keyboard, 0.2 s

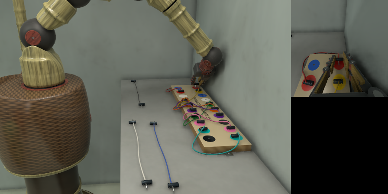R 270 416 1248, -4 65 76, 100 -4 9, 28. Base. Camera 475, 0 37 93, 100 0 0

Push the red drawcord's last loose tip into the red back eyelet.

> s3 k4 x2
